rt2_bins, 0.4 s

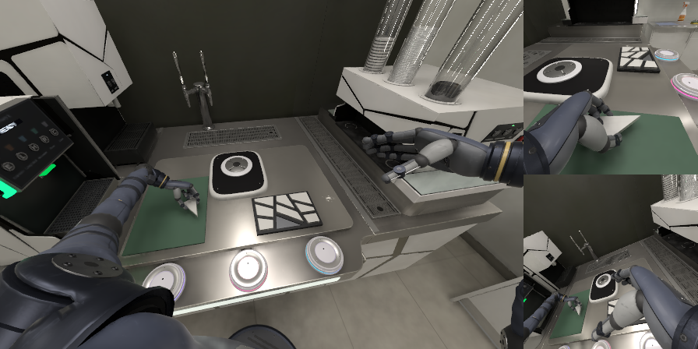R 469 -73 1383, -23 85 -47, 97 25 -2, 96, tips 15 -12 123, 21 106 124, 4 106 125, -13 107 122, -28 104 102. L 436 499 970, -30 -47 -83, -84 54 0, 21, tips 15 -22 125, 15 -72 126, 7 -43 68, -10 -40 60, -21 -40 55. Camera 126 32 1596, 67 28 -69, 39 -92 0

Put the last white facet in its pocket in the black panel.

0 128 128 128 128 128 128 0 128 128 128 128 128 128 128 128 128 128 128 128 128 128 128 129 127 130 128 128 128 240 128 127 127 128 129 127 128 127 126 128 127 126 128 127 126
